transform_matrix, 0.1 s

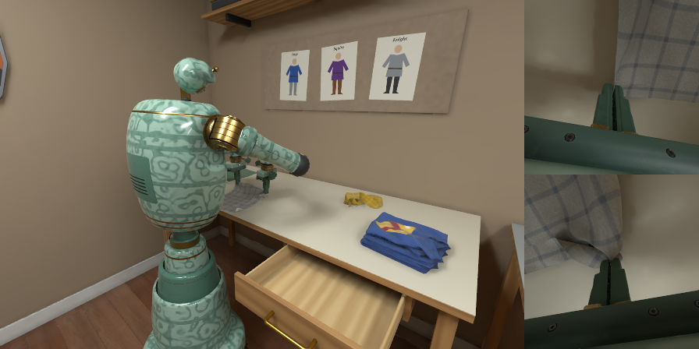R 446 -81 856, 0 6 -100, 100 0 0, 1. L 452 139 857, 0 -8 -100, -100 -1 0, 2. Base. Camera -494 -886 1320, 72 63 -29, 66 -75 -1
right matrix: 0.004 1.000 -0.004 0.446 0.998 -0.004 0.064 -0.081 0.064 -0.005 -0.998 0.856; gripper: 0.001
left matrix: 0.007 -1.000 -0.001 0.452 -0.997 -0.007 -0.077 0.139 0.077 0.001 -0.997 0.857; gripper: 0.002
base: 0.000 0.000 0.000

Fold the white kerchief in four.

right gripper: 0.000
left matrix: 0.006 -1.000 0.000 0.451 -0.997 -0.006 -0.077 0.139 0.077 0.000 -0.997 0.857; gripper: 0.000
base: 0.007 0.000 0.000
